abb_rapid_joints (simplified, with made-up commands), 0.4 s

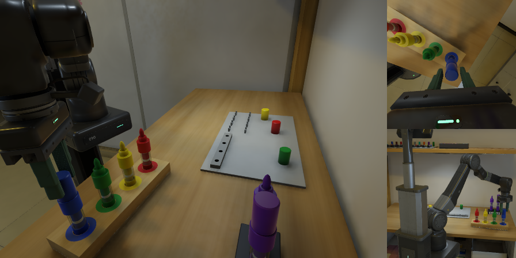R joints 25 48 62 0 70 -72, 584 -323 151, 0 -1 -100, 73 -69 0, 42. Torso joints 404. Base. Camera 934 -409 370, -55 71 -44, 81 59 -5
MoveAbsJ [25.5,48.5,61.7,-0.3,69.6,-72.0], v10, fine, tool0;
g_MoveTo 41.8;
Set_torso [403.5];
Set_base [0.0,0.0,0.0];

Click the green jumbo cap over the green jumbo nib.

MoveAbsJ [22.5,45.7,58.5,0.5,75.5,-68.7], v150, fine, tool0;
g_MoveTo 48.6;
Set_base [0.1,0.0,0.0];
